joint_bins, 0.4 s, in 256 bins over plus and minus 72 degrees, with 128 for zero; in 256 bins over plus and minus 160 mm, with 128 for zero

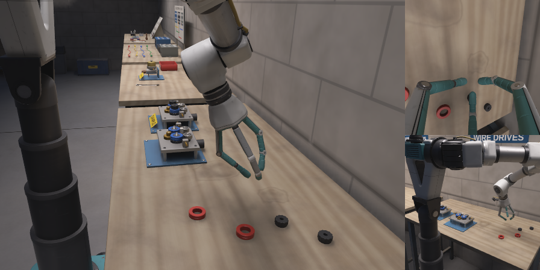R joints 95 50 -124 110 -130 53 -73, 541 -226 910, 46 -3 -89, 78 -47 42, 26, tips 0 -20 200, 17 10 199, -16 10 199. Torso joints 487. Base. Camera 308 -872 1281, 15 91 -38, 99 -15 2

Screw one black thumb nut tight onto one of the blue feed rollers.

116 124 135 82 184 138 61 38 128 128 128 128 128 128 128 128 128 128 128 128 128
